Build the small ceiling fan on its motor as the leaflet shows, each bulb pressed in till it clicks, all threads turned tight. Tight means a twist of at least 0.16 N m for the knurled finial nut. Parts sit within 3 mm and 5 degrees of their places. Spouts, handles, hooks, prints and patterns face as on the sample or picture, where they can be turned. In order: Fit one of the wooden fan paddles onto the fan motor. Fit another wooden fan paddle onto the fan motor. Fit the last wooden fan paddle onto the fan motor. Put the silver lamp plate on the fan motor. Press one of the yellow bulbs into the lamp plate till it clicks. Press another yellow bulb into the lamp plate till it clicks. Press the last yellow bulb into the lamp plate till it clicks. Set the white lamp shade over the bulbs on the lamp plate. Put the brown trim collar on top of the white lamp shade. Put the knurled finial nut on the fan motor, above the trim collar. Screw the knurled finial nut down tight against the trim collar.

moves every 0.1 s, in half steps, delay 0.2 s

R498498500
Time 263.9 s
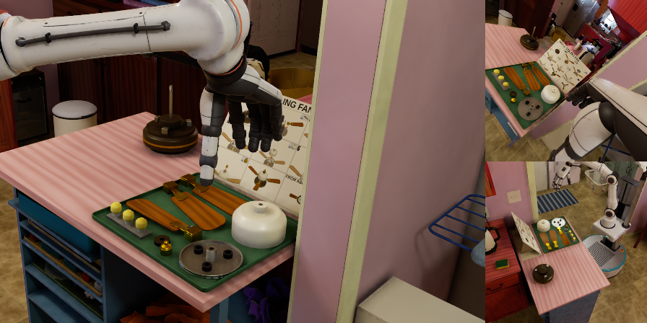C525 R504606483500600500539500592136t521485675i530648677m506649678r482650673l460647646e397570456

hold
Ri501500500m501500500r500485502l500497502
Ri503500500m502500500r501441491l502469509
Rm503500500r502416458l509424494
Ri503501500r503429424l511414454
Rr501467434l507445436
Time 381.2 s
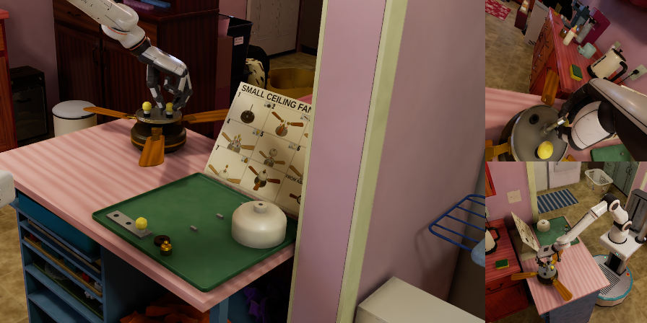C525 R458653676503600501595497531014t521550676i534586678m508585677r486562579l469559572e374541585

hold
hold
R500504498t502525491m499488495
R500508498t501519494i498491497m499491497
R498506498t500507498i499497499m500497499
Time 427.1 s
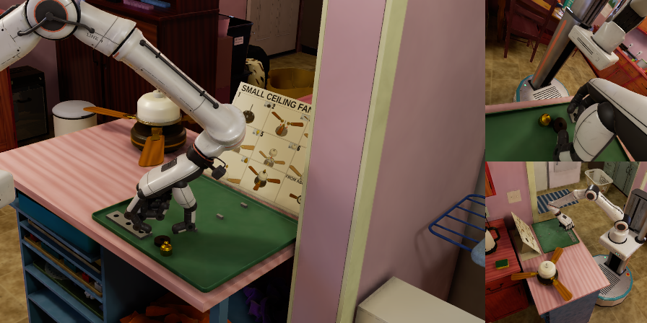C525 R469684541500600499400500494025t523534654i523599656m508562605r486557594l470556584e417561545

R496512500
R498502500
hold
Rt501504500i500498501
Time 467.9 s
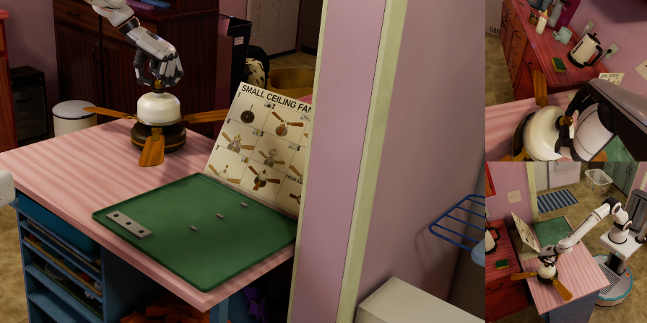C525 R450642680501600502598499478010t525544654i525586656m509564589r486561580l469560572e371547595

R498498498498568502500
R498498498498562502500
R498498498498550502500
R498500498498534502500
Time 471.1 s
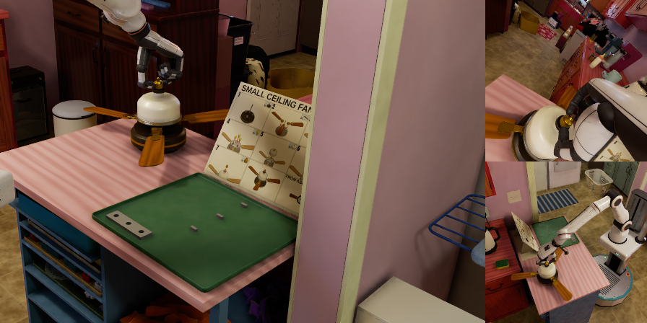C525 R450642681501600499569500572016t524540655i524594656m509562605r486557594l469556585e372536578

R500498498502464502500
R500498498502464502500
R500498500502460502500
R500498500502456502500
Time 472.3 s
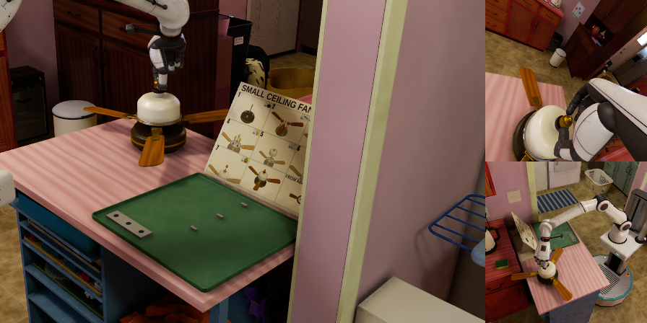C525 R451642681502600500468501595016t524540655i524594656m509562605r486557594l469556585e389548583

R498500498498438504500t500504500i500496500
R496500498498450502500
R496500498498466502500t500504500i500496500
R496500498i500496500
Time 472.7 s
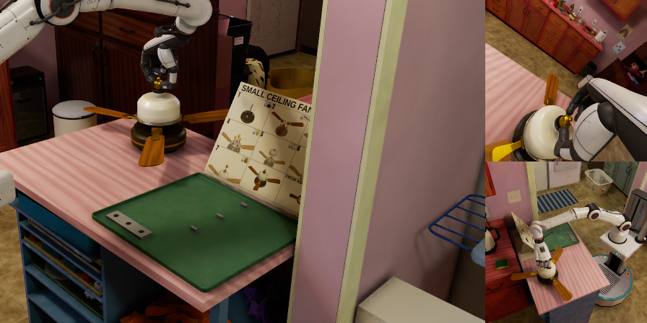C525 R450643681502600500424501566013t524543655i524591656m509562605r486557594l469556585e401569594

R498502498498502502500t500502500i500496500
R498500498500520502500t500498500i500500501
R498498498500536502500t500500499i500499499m500500499r500500499l501500499
R498498498500550500500t501503498i501497498m500500495r500500496l501501496
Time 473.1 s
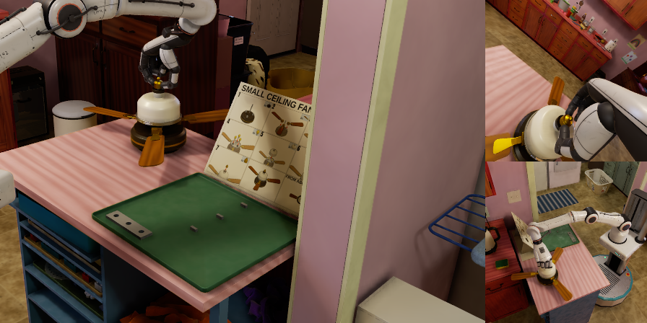C525 R450643681501600500424501566010t524544655i525589657m509562605r486557594l469556585e402570594

R500498496500562498500t501505498i501495497
R500496496502568498500m500500495r500500496l501501496
R498496496502574498500t501505499i501495499m500500496r500500496l501501497
R498496496502578498500m500500496r500500496l501501497
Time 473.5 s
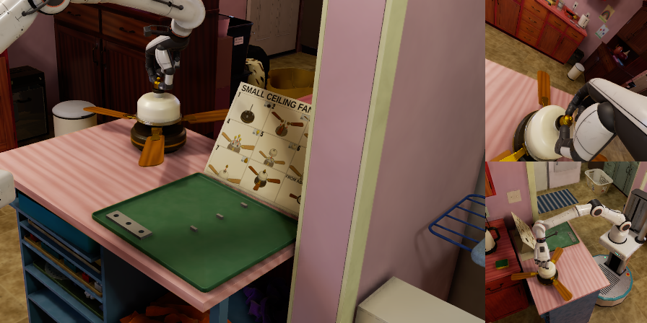C525 R451643681500600499454501589009t524544654i525588656m509562601r486557590l470557581e396558588

R498494496502574496500m500500496r500501496l500501497
R498496496502560496500t501506498i500494498m500500496r500501496l500500497
R498496496500550496500m500500496r499501496l500500497
R498498496500548498500m500500496r499501496l500501497
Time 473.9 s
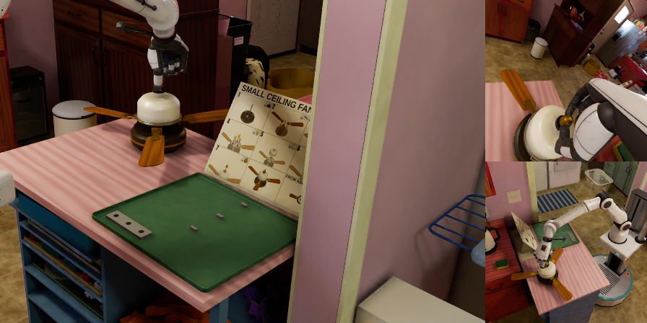C525 R451643681499600500507500600009t524544654i526588656m509562596r486558585l470558577e385544580

R496498498500546498500i501494498m500501496r499501497l500501497
R498496498498544496500
R498498498498540496500m500502498r500502498l500501499
R498498498500536498500
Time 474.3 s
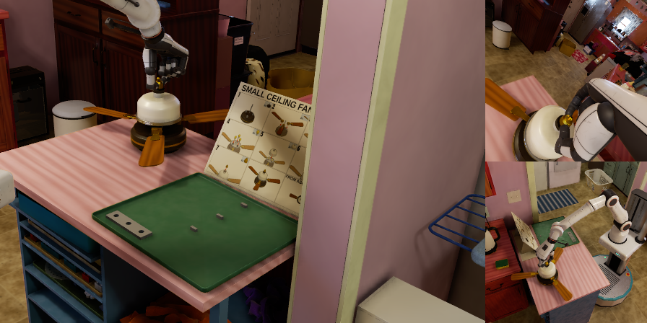C525 R451643681500600500546500589009t524545654i525587656m509563590r486559581l469559573e377538577

R498496498500534498500
R498498498498536498500
R498498498498538498500
R498498498498540498500
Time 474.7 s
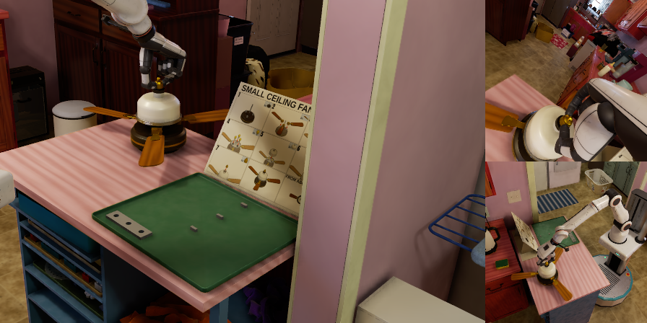C525 R451643680500600500569500573010t524545654i525587656m509564589r486560580l469560573e373536578

R498498498498542498500
R498498498498542500500
R498498498498542500500
R498498498498554498500
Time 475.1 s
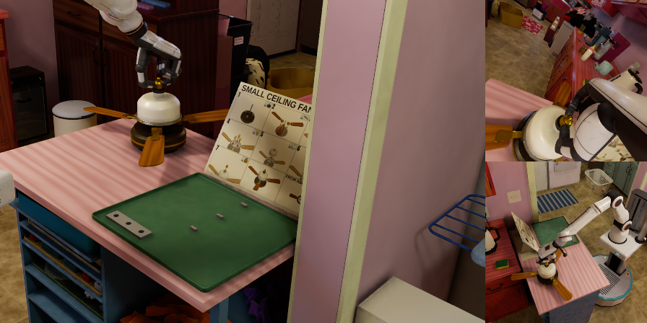C525 R450643680500600501586500551010t524545654i525587656m509564589r486560580l469560573e371537580

R498498498498574498500
R498496498498586498500
R498498498498586500500
R498498498498584500500
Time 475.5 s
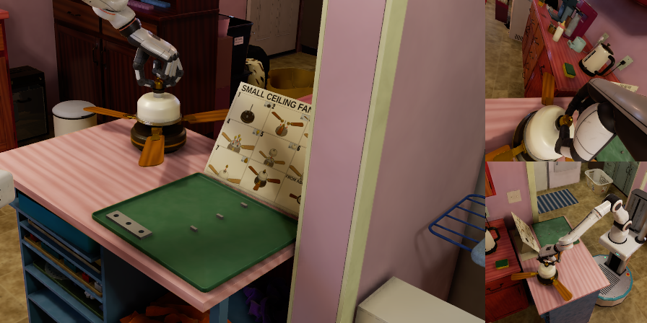C525 R450643680500600501600500498010t524544655i525587656m509564589r486560580l469560573e370542589

R498498498496578500500
R498498498496572500500
R498498498498570502500
R498498498498558502500
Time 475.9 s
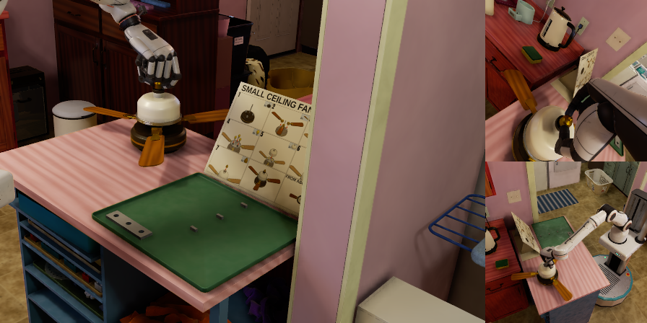C525 R450643680501600501585499447010t524544655i525587656m509564589r486560580l469560573e373552600

R498498498498546502500
R498498498500530502500
hold
hold
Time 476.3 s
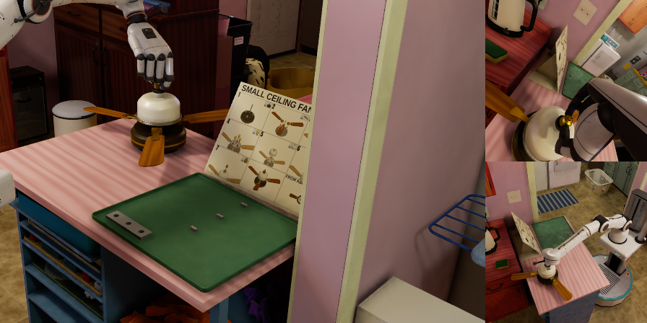C525 R449643680502600501555500417010t524544654i525587657m509564589r486560580l469560573e379571612

hold
Rt501505498i501496498
Rt500501500i500499500
R500498498500498500500t500499500i500501500
R500498498500496500500t500498500i500501500
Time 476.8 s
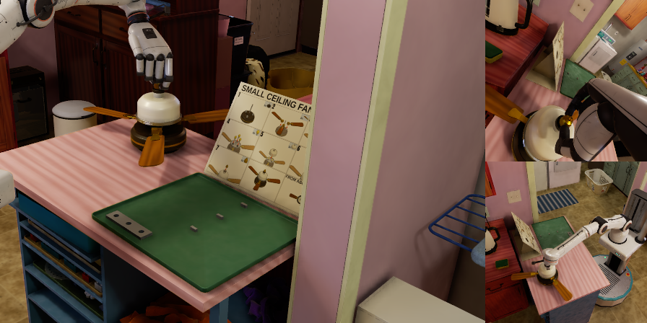C525 R449643680501600500555500417010t524544655i525587657m509564589r486560580l469560573e379572612

R500498496500486500500t500498500i500502500
R500496496500472500500t500498500i499502500
R500494496500454500500t500496500i499504500
R500496496500438500500
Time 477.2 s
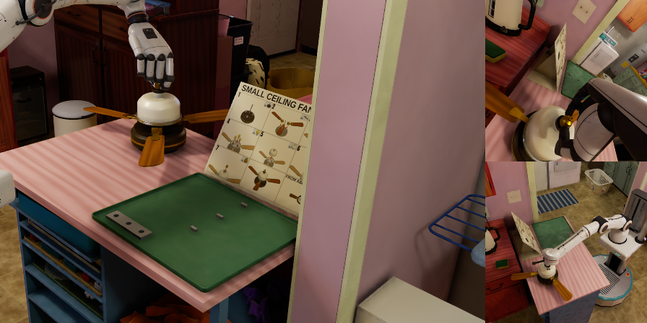C525 R450643680501600500562499421014t524541655i525589657m509564589r486560580l469560573e378567610

R498496498502432500500t500498500i500503500m500499503r500499502l500499502
R498496498502426500500t501501500m500498509r500499505l501497504
R500496498502420498500m500497511r500499505l501497508
R502496498502416498500m500499510r500498509l500499505
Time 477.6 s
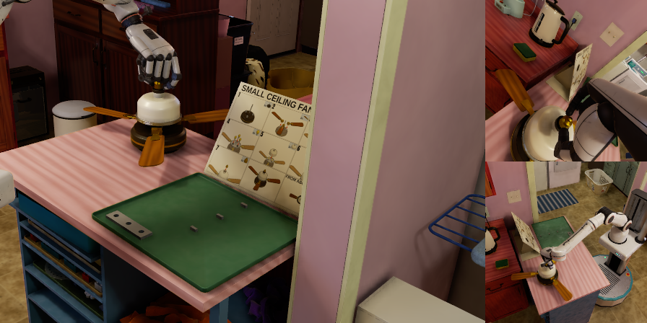C525 R450643680500600499591500458019t523538655i524593657m509564591r486560581l469559574e372550598

R500496498502414500500m500500507l500499503
R500496498504416500500m500501505r500499507l501500502
R500496498504432500500r500500503l501500502
R500496498504450500500r500500503l501500502
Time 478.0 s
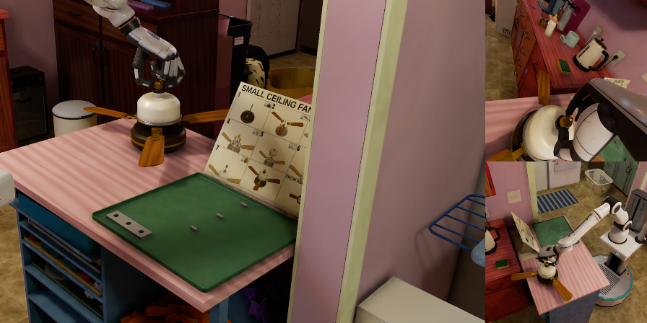C525 R450643680500600498598500521016t524540655i524593657m509562603r486557590l469556580e370539584

R500498498502456500500l500500502
R500496498502456500500l500500502
R502496498502458500500l500500502
R502496498502462500500
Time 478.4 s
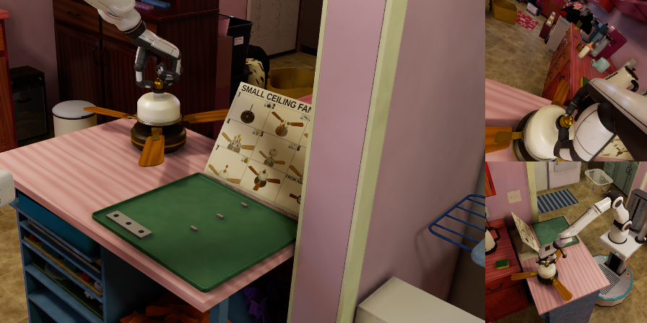C525 R450643680500600499582500558017t524540655i524593657m509562605r486557594l469556583e371537579

R500498498502462502500l501499501
R500498498502464502500
R500498498502464500500
R500498500502464500500
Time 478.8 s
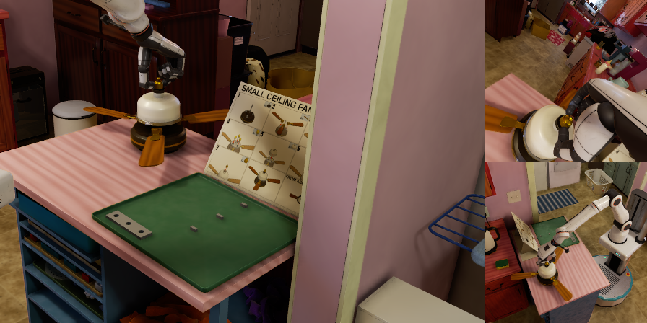C525 R450642680501600499564500577017t524540655i524593657m509562605r486557594l470556584e373537578

R500498500502460502500
R500498500502456502500
R500496500502452502500
R500498500502452502500
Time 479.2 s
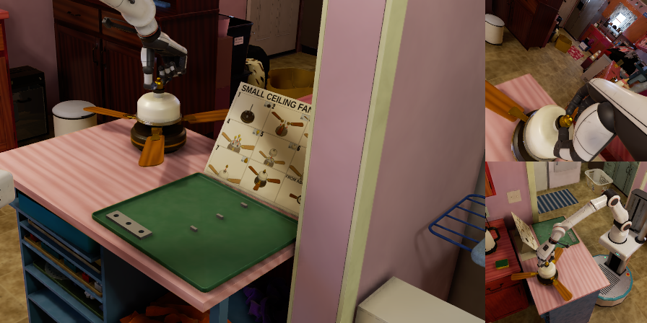C525 R451643680501600499539501592017t524540655i524593657m509562605r486557594l470555584e377538577

R500498500502448502500
R498500500502436504500
R498498502500424504500
R500500500500422502500
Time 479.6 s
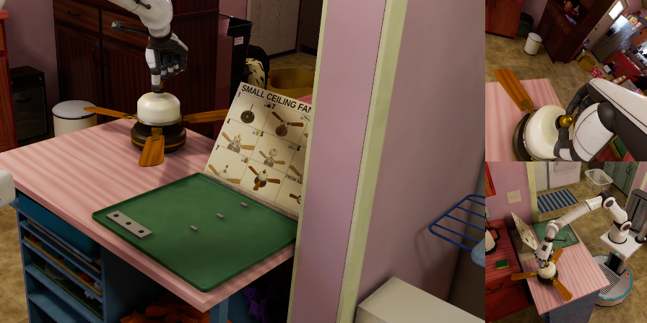C525 R451642681502600499497501600017t524540655i524593657m509562605r486557594l470555584e386545581

R498500500500430502500
R496498498500434504500
R496498498500440504500t500504500i500495500
R498500498498452504500t500505500i500494500
